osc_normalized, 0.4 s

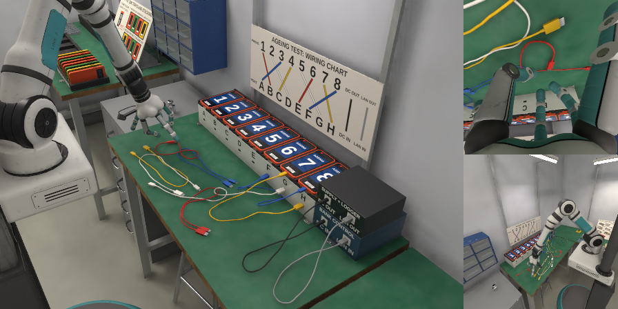R 490 303 88, 35 -1 -94, 86 40 31, 32, tips 0 -24 147, 113 -36 129, 14 19 147, -14 19 146, -112 -37 129. Base. Camera 38 -933 861, 42 71 -57, 85 -52 -1

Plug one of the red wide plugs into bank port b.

[0.028, -0.036, -0.009, -0.310, -0.076, 0.765, 0.59, 0.000, 0.000, 0.000, 0.000, 0.000, 0.000, 0.000, 0.000, 0.000, 0.000, 0.000, 0.000, 0.000, 0.000, 0.000, 0.000, 0.000, 0.000]
